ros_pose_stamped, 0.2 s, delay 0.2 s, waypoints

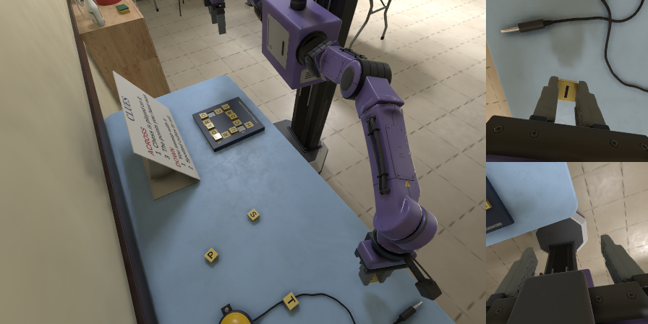R 338 -119 247, 0 0 -100, 0 -100 0, 94. L 277 866 61, 5 24 -97, 98 -21 0, 27. Base. Camera 568 882 673, -16 -58 -80, -94 34 -5
right_pose: {position: {x: 0.3385, y: -0.1185, z: 0.2465}, orientation: {x: 1.000, y: 0.001, z: 0.000, w: 0.000}}
right_gripper: {position: 0.0940}
left_pose: {position: {x: 0.2766, y: 0.8658, z: 0.0615}, orientation: {x: -0.771, y: -0.625, z: -0.094, w: 0.078}}
left_gripper: {position: 0.0268}
base: {forward: 0.0000, left: 0.0000, turn_left: 0.000}

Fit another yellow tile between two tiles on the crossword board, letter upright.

right_pose: {position: {x: 0.3384, y: -0.1188, z: 0.2466}, orientation: {x: 1.000, y: 0.001, z: 0.000, w: 0.000}}
left_pose: {position: {x: 0.2873, y: 0.8284, z: 0.0728}, orientation: {x: -0.736, y: -0.666, z: -0.089, w: 0.082}}
left_gripper: {position: 0.0000}
base: {forward: -0.0001, left: 0.0000, turn_left: 0.001}
